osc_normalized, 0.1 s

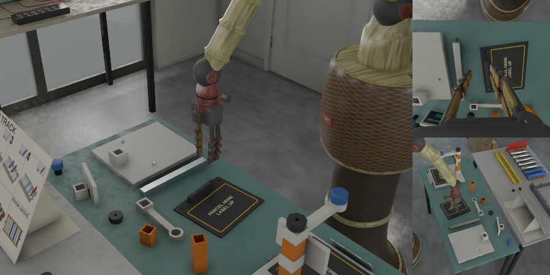R 635 33 136, 0 -1 -100, -48 87 -1, 48. Base. Camera 1010 1295 1050, -24 -80 -55, -96 28 1

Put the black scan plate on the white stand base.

[0.044, 0.073, -0.084, -0.003, 0.003, 0.041, 0.27, 0.000, 0.000, 0.000]
